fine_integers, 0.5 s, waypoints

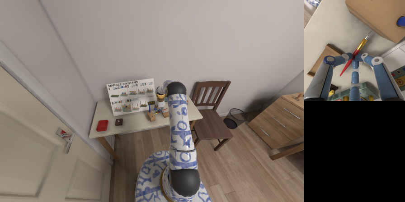R 608 -84 848, 1 -1 -100, 96 28 0, 6, tips 0 -14 146, 8 7 144, -5 6 144. Base. Camera 19 132 1598, 69 -16 -70, -23 -97 0
60818,-8427,84816,18814,24992,-77,589,0,-1407,14622,766,703,14393,-530,649,14438,0,0,0

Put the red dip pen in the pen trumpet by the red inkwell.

60955,-8758,85734,18733,25007,-54,0,0,-823,14387,673,391,14310,-369,196,14255,5,-4,-1
